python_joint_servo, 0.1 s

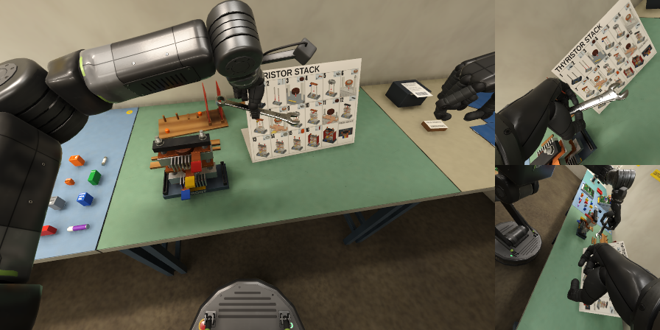R joints 140 70 -123 81 -41 95 104, 407 -403 317, 0 0 -100, 0 100 0, 17, tips 17 25 107, 17 69 108, 6 44 75, -10 40 66, -21 39 59. L joints 100 19 -80 99 63 -87 77, 508 -26 262, -1 -9 -100, -100 7 0, 5, tips 18 -32 107, 19 -59 108, 7 -45 63, -10 -42 56, -22 -42 51. Torso joints 261. Base. Head 0 48. Camera 104 -3 564, 62 0 -79, 0 -100 0
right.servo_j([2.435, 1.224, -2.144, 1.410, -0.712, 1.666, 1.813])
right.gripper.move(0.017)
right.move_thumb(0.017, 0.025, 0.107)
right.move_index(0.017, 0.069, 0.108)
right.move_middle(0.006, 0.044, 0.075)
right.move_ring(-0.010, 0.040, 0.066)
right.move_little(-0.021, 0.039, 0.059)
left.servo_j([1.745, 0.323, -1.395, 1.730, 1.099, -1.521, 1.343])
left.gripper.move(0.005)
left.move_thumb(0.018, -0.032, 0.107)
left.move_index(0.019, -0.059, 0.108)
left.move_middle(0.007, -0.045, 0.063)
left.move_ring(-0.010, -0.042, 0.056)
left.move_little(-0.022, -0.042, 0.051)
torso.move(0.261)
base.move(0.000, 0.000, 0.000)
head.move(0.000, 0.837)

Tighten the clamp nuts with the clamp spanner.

right.servo_j([2.435, 1.225, -2.144, 1.409, -0.713, 1.667, 1.812])
right.move_thumb(0.018, 0.024, 0.106)
right.move_ring(-0.010, 0.040, 0.065)
left.servo_j([1.710, 0.510, -1.336, 1.796, 1.174, -1.459, 1.171])
left.gripper.move(0.000)
left.move_thumb(0.018, -0.034, 0.104)
left.move_index(0.019, -0.055, 0.105)
left.move_middle(0.007, -0.044, 0.064)
left.move_ring(-0.011, -0.042, 0.057)
left.move_little(-0.021, -0.041, 0.052)
head.move(0.002, 0.837)
